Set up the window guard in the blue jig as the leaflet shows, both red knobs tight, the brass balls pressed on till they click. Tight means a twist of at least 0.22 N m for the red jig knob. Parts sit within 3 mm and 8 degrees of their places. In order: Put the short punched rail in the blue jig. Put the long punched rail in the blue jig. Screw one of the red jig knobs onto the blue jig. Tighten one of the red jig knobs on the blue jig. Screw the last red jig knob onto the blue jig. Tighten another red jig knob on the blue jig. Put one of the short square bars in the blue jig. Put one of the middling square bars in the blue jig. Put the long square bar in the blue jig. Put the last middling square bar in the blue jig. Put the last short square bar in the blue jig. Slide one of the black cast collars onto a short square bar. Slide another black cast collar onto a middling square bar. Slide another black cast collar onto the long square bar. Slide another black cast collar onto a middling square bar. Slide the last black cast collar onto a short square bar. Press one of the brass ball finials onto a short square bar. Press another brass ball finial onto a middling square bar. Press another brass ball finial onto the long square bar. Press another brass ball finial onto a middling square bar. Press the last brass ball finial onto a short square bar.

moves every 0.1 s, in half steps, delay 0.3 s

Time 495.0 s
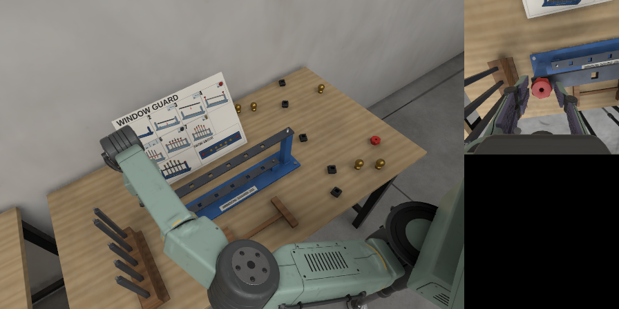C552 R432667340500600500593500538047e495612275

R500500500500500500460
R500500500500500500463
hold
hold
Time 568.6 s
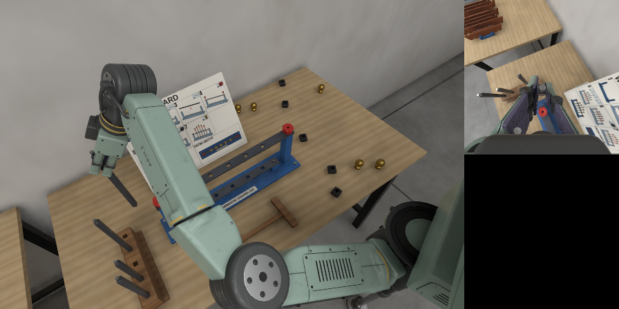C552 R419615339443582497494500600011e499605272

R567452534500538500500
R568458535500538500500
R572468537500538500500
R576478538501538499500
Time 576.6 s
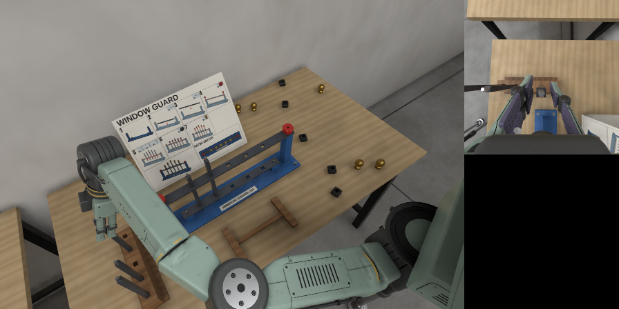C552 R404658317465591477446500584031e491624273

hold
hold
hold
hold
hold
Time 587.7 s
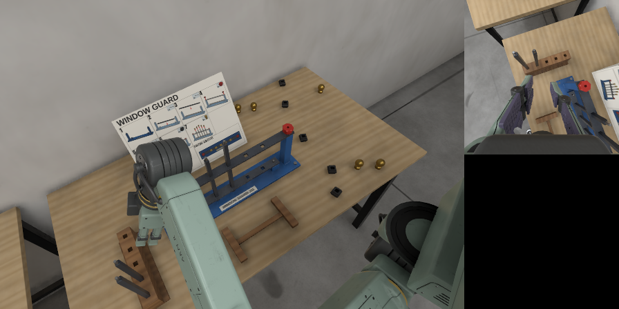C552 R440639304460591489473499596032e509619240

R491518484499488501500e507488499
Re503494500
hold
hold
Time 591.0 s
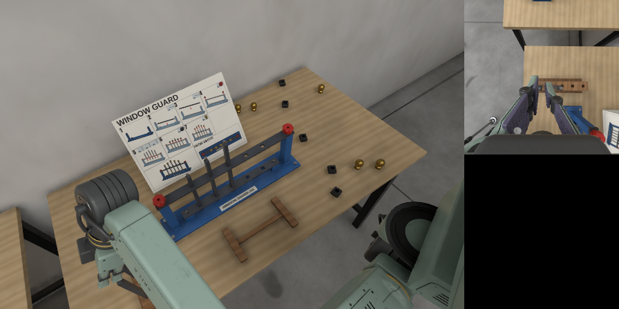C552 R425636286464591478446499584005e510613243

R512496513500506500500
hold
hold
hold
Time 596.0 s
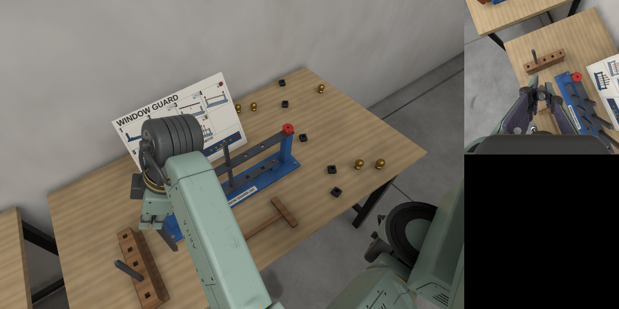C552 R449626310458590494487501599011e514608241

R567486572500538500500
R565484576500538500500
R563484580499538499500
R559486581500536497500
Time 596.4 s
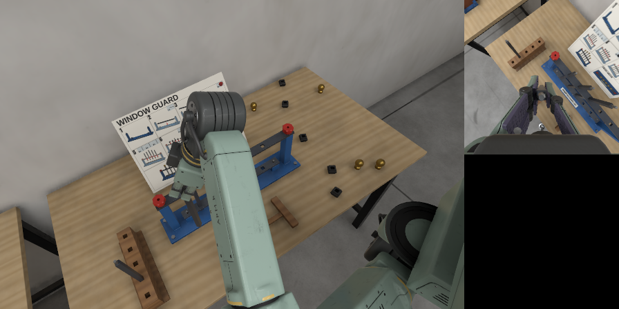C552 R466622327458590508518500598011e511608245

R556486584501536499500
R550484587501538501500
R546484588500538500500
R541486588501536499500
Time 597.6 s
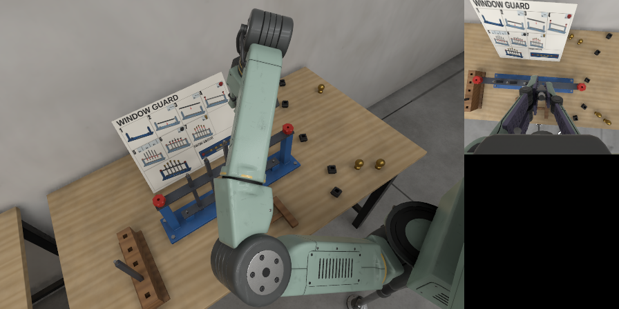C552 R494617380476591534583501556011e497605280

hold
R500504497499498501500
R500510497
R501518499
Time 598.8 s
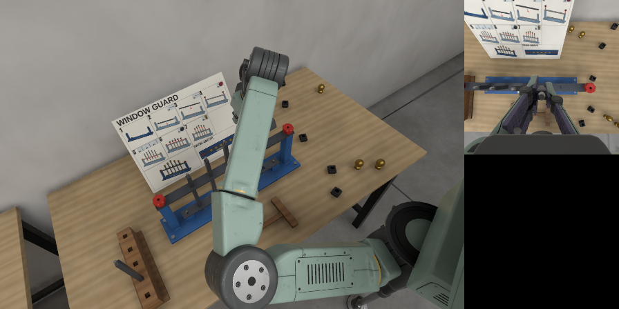C552 R495639381477591535584501554011e493616276

R500540500
R500518500
R501504499
hold
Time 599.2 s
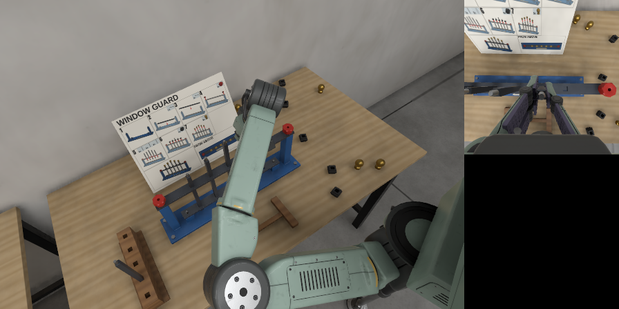C552 R495655381477591535584501554011e491623274

hold
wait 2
R500518500
R500538500
R500536500
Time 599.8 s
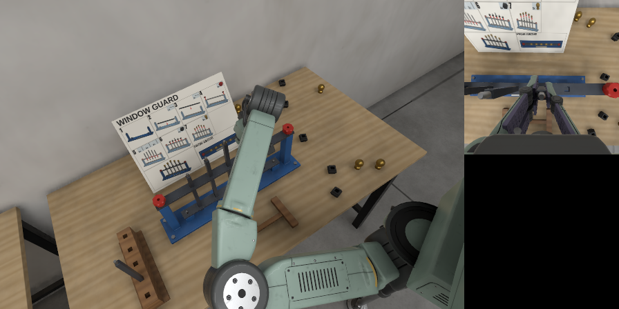C552 R495656381477591535584501554011e491623274

R500520500
R500508500
hold
hold
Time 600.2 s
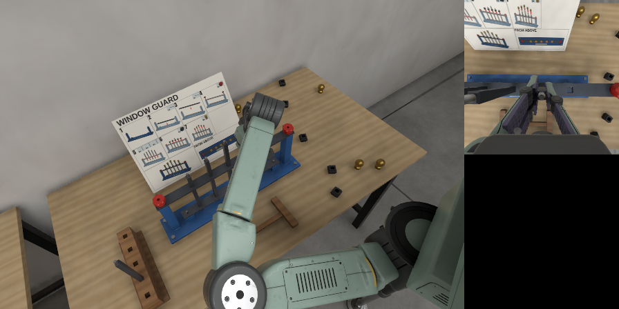C552 R495662381477591535584501554011e490626273

R500502500500500500514
hold
hold
hold
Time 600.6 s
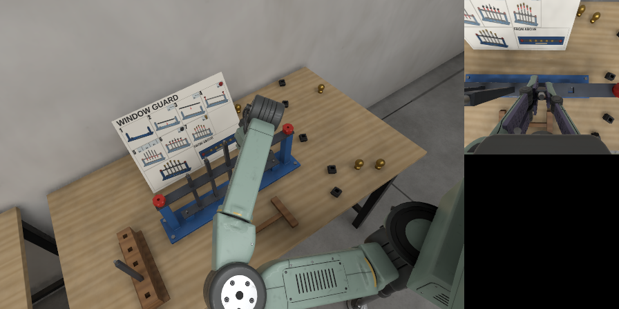C552 R495663381477591535584501554011e490626273

hold
hold
hold
hold
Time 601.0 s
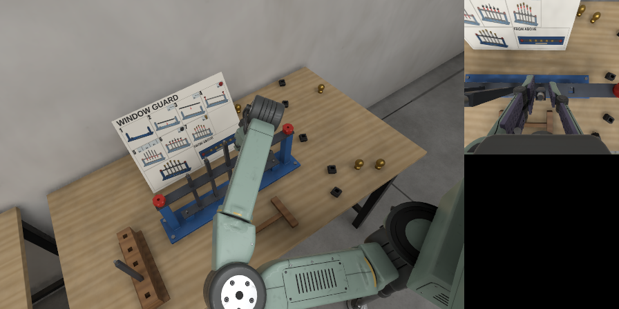C552 R495663381477591535584501554026e490626273

R500472500
R500440500
R500414500
R496402496500498500506
R482408481500488500500
R466422463500476500500
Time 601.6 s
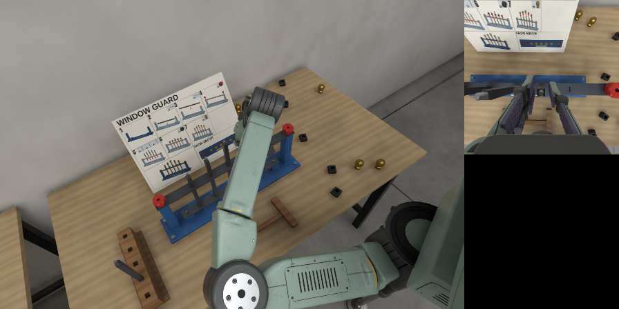C552 R495652381477591535584501554025e491621274

R454444450500470500500
R446458439500466500500
R440468433500462500500
R439476431500462500500
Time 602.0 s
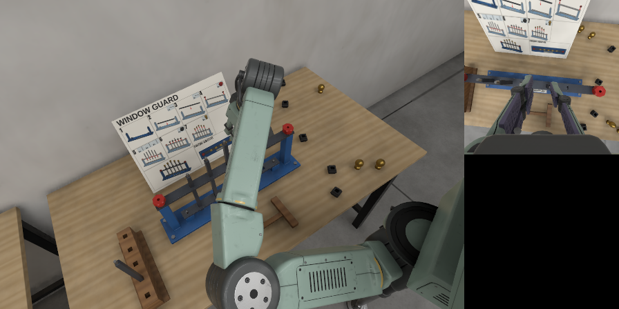C552 R490636375473591532577500564031e494614273

R439484431499462501500
R436490428499462501500
R436500428499462501500
R436506428500462500500
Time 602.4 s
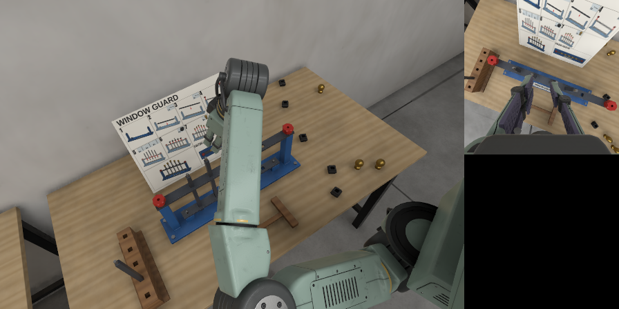C552 R475630359465591522554500584031e500610262

R438512430500462500500
R439516431499464501500
R439522431499464501500
R438526430501462501500
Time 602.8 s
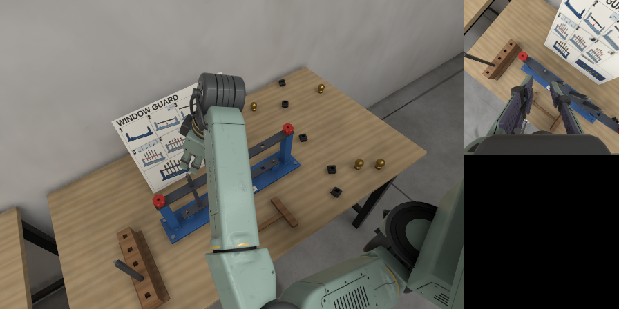C552 R463630345461591513531500595031e503609256

R440526430501462501500
R440526430499462501500
R442524434499464501500
R440526433499464501500
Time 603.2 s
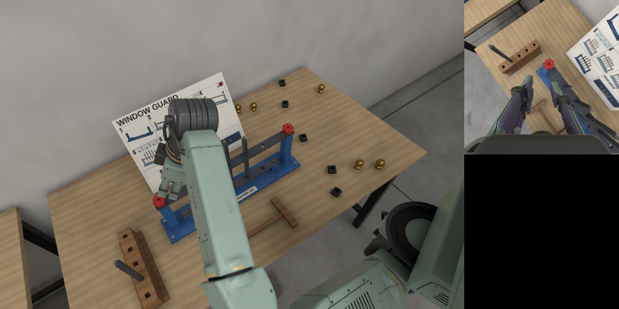C552 R448636328458591501501500600031e506611249

R442526431500462500500
R440528430500462500500
R443528433499464501500
R444530437499466501500
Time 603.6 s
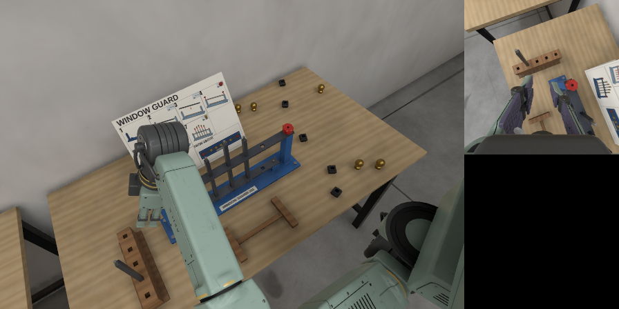C552 R437641315459591490477500597031e507612248

R459534453500470503500
R476534471500480503500
R488522487499490501500
R497508497500496500500
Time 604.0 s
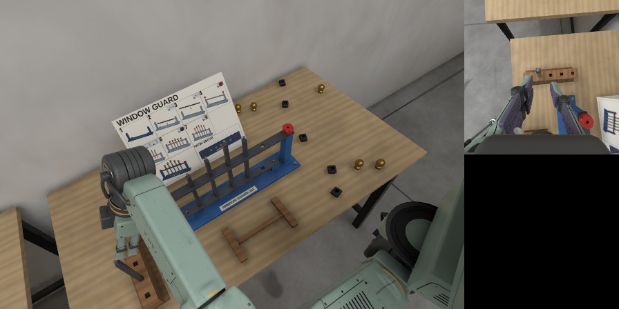C552 R424648300464591479450500586031e505614248

hold
hold
hold
hold
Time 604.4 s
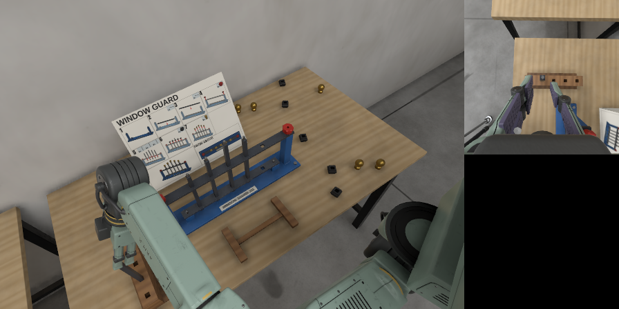C552 R423651299465591477445500584031e505616248

R499498501
hold
R499500501
hold
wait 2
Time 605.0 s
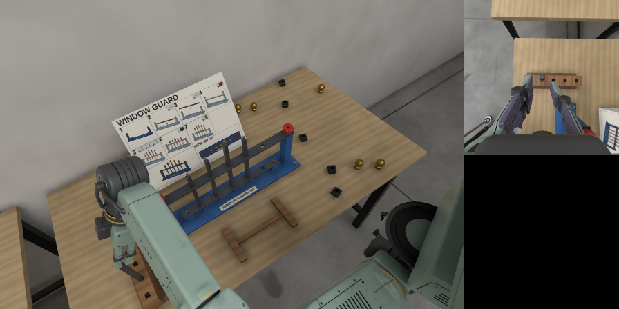C552 R423651299465591477446500584031e504616248

R493520495
R483542491
R481552488
R482550489500502500500
R485542490
R486536491
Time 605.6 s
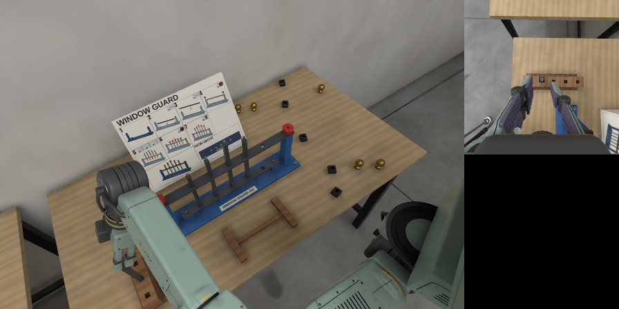C552 R420657297465591477445500584031e503619248

R493520495
R499506499
hold
R500498500500500500468
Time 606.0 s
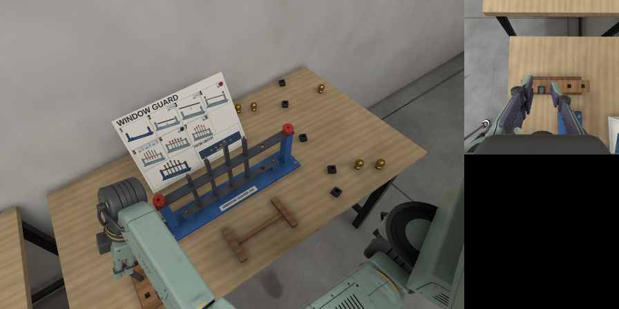C552 R417665296465591477446500584031e503623247

R500500500
hold
hold
hold
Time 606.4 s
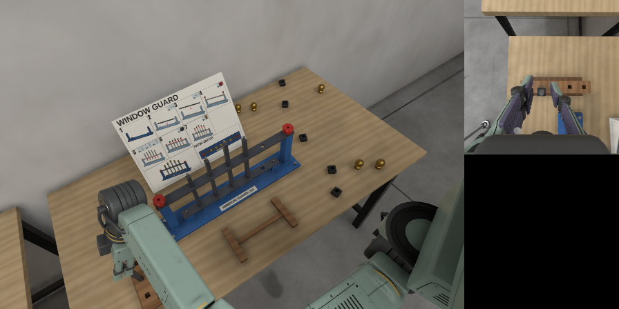C552 R417665296464591477446500584031e503623247

hold
hold
hold
hold
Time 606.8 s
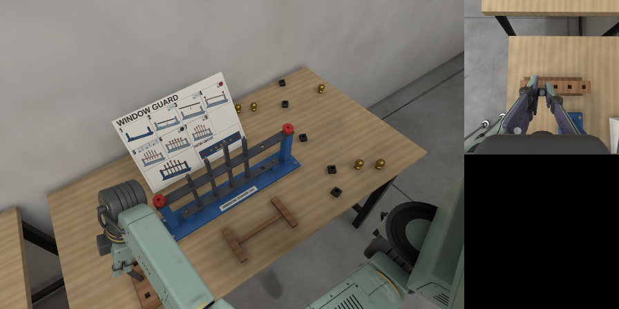C552 R417665296464591477446500584012e503623247

hold
R500470500
R500436500
R500406500
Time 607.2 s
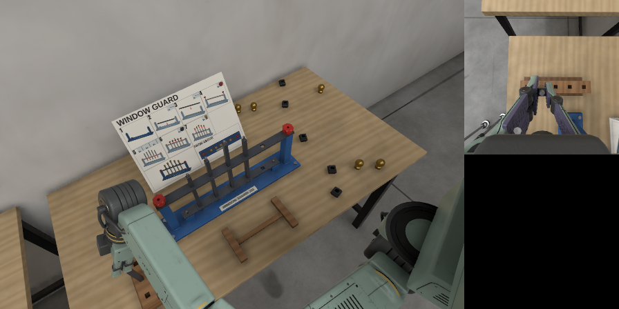C552 R417665296464591477446500584011e503623247

R501390501e503458524
R507386507
R518396513499504501500
R545424537499516501500
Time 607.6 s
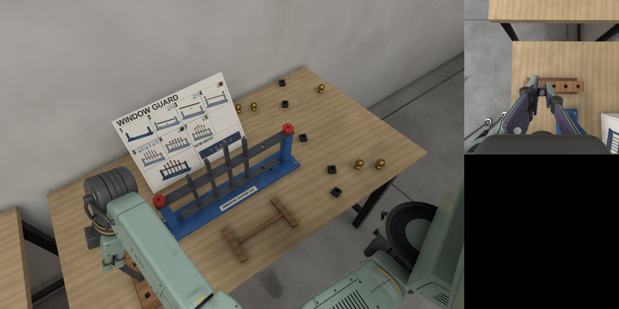C552 R417648296465591478446500584011e503615250

R570458558499528501500
R581478567500536500500
R587484570501538499500e514500479
R588484571501536499500e502512487
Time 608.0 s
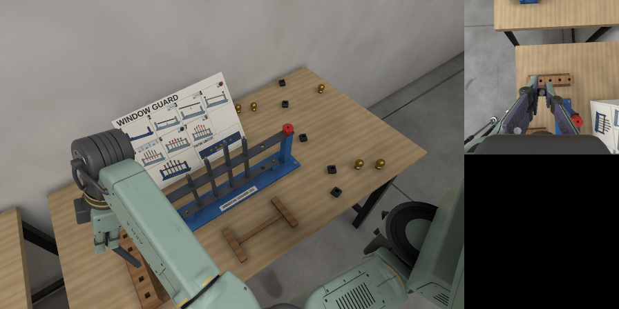C552 R426631303462590481456500590011e507607252

R584484570500536500500
R585486571500536497500
R587486570500536497500
R589484573500538500500
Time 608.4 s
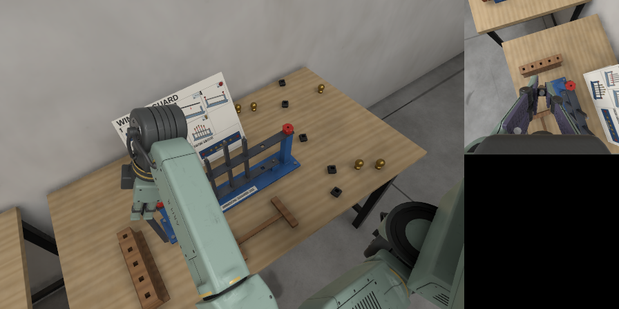C552 R445628318458590492483500598011e509608249

R586484573500538500500
R586484573501536499500
R586486573501536499500
R589484573500538500500
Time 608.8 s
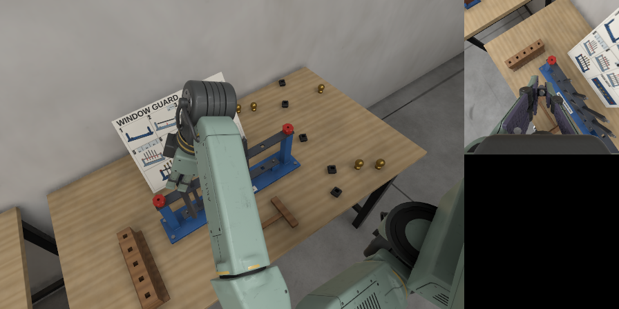C552 R463624333457590504510501600011e508606251

R589484573499538499500e479496542
R589484573501538499500e473502553
R585486571501538499500e477500554
R586484575500538500500
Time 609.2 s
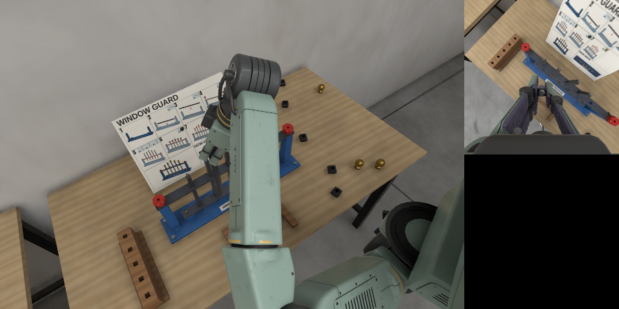C552 R482621349460591515536501593011e505604258

R582484577500536500500
R576484582501536499500
R565486587501536499500
R540488596500536500500
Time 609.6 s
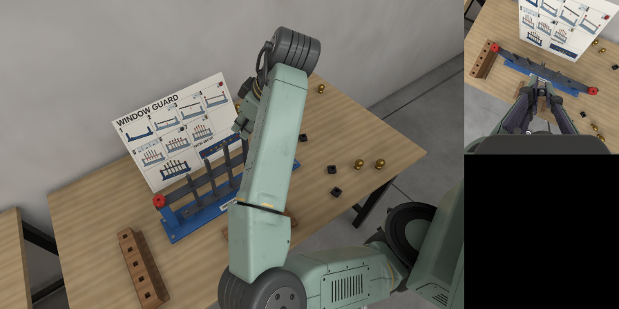C552 R499618363465591524558501582011e502603267

R515494595500536500500
R496514569501528499500
R489532535503518500500
R491524511
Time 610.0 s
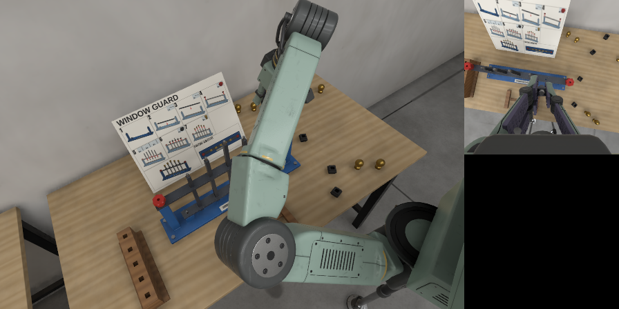C552 R510615382473591532577501563011e500600284

hold
R500500500500500500500
hold
hold
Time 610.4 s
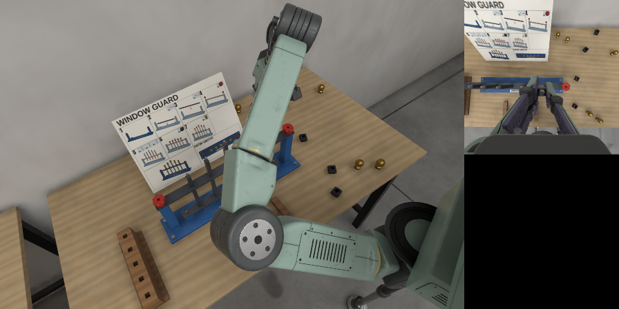C552 R509620389477591535584500554011e497604291

hold
R499504499500502500500
R497512497
R499520499
R501528499
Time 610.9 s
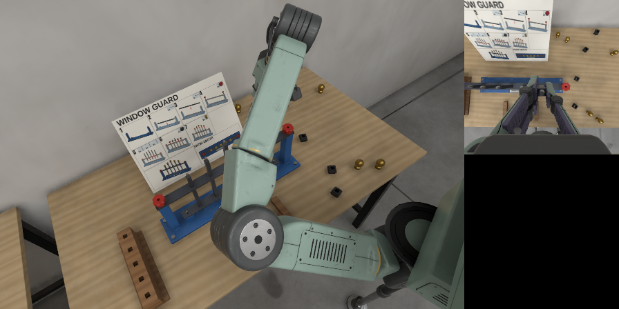C552 R509620390477591535584500554011e497604291

R501550499
R499572499
R499584499
R500584500
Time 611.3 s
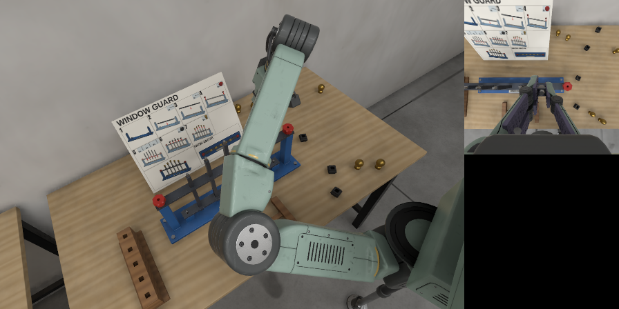C552 R509628389477591536585500553011e495608289

R501584499
R501582499
R500564497
R501544499
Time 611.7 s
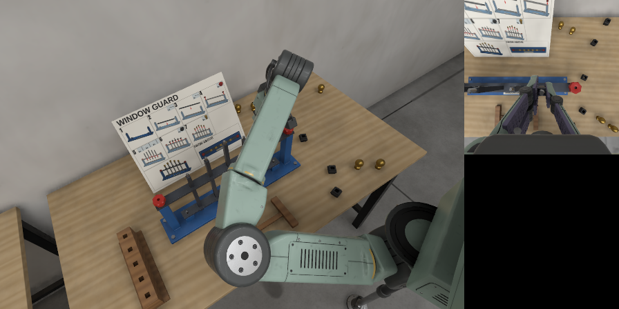C552 R508647389477591536585500553011e491616286

R500518500
R500504500
hold
hold
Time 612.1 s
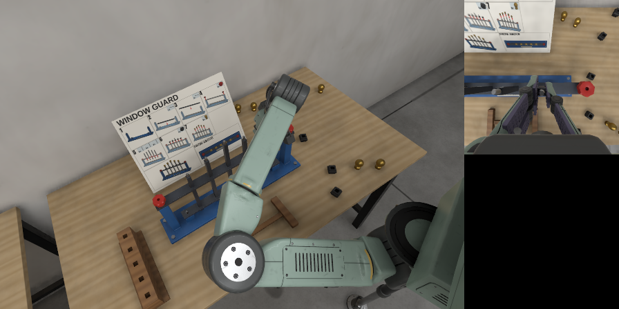C552 R508657389477591536585500553011e490620285

R501518499
R501536499
R500536500
R500520500
R501508499
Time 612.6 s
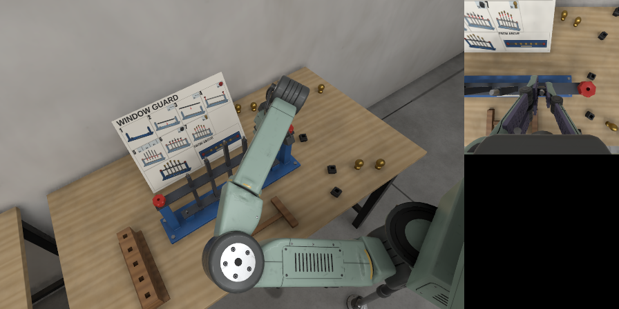C552 R509660389477591536585500553011e489622285

hold
R500500500
hold
R500502500500500500514
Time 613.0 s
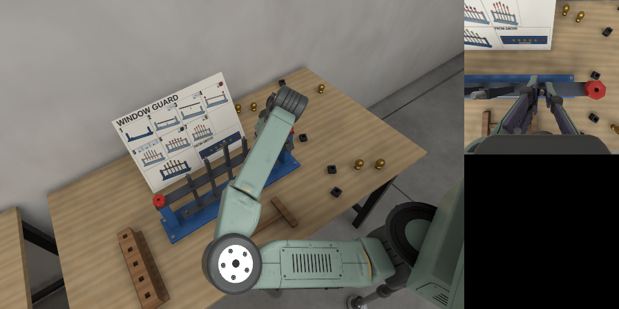C552 R509664389477591536585500553011e489623284

hold
hold
hold
hold
hold
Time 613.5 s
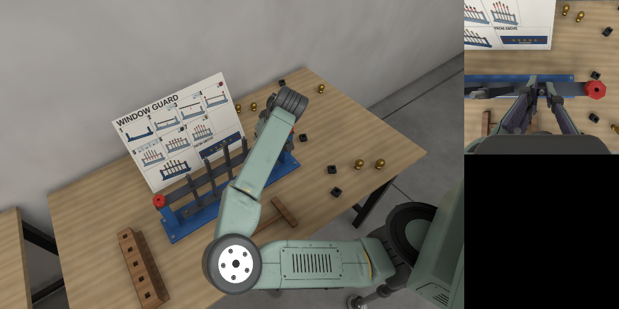C552 R509664389477591536585500553017e489623284

R500472500
R499442501500500500524
R500420508499502499500
R505420523497504497500
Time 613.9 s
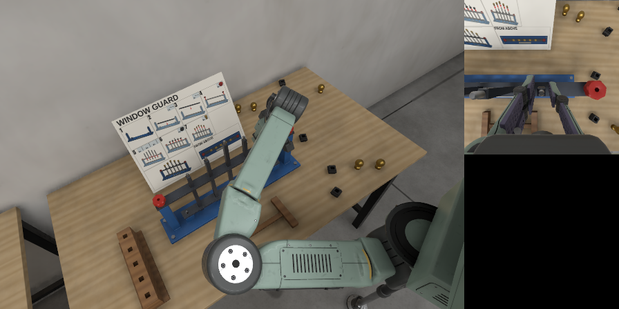C552 R509665389477591536585500553026e489623284

R512452554493508495500
R521494581489514494500
R533528589486516494500
R545546581486516494500
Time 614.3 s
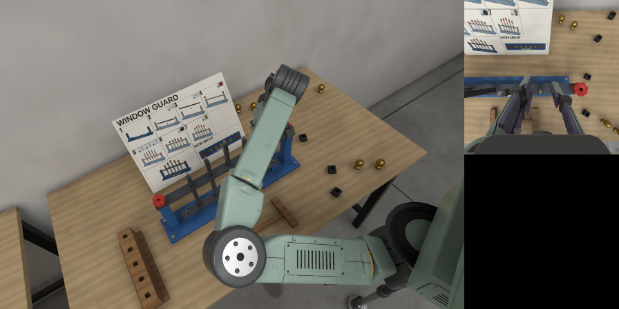C552 R509649391479591535585500552038e491617288

R554558567487516495500
R559566557487516495500
R560572548487516495500
R562574541487516495500
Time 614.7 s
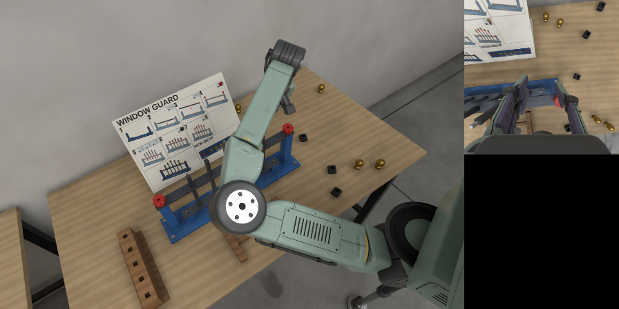C552 R517654410488596527591500541049e493616314

R564576536487516495500
R565578532486518494500
R565578529485518495500
R564576528486516497500
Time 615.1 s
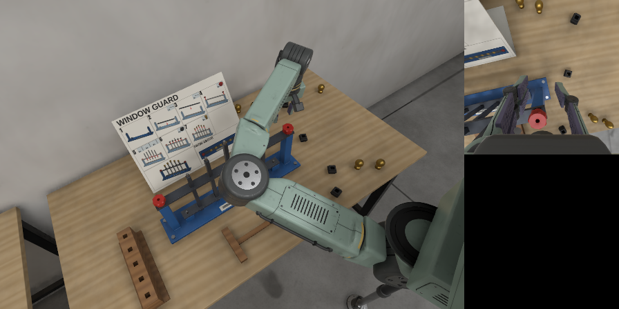C552 R528667419493598519595500531049e495621326

R561576528487516498500
R556574525487514498500
R539562516490512498500
R521548508493508498500
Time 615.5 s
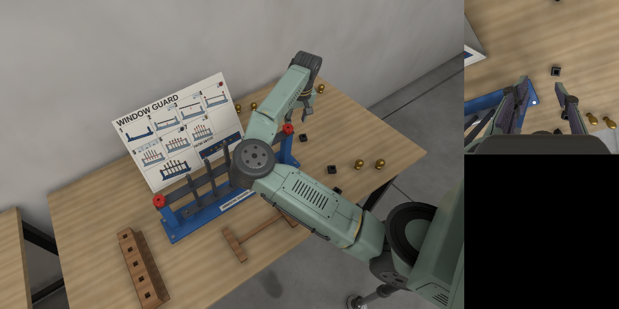C552 R542684426498600508598500519049e500628341

R508526503
hold
hold
hold
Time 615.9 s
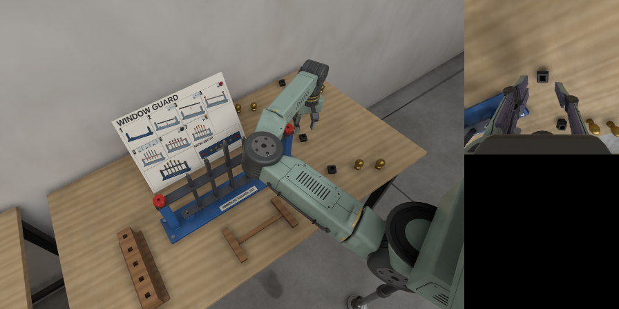C552 R551699430500600499599500510049e506636352

R499530501
R499558501500502500500
R500560500
R500540500
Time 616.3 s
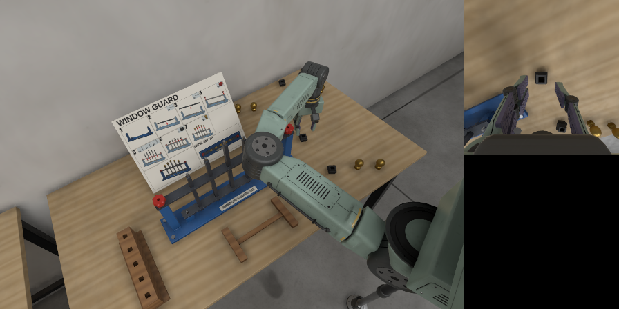C552 R551699430500600500599500510049e506636352

R499522499
hold
R500500500
R501498499500500500460
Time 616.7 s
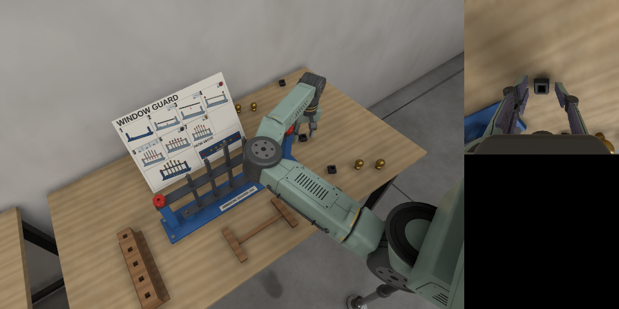C552 R551710430500600500600500509049e506641352

R500500500500500500460
R500500500500500500460
R500500500500500500460
R500500500500500500465
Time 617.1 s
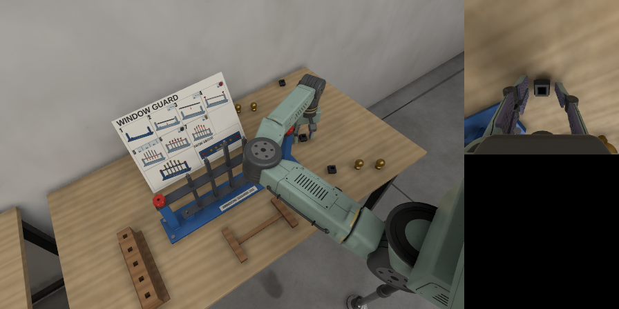C552 R551711430500600500600500509048e506642352

hold
hold
hold
hold
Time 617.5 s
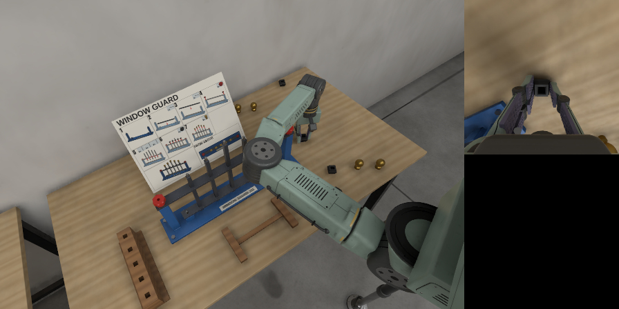C552 R551711430500600500600500509028e506642352

hold
R497470500
R490438495
R471418486500494500500
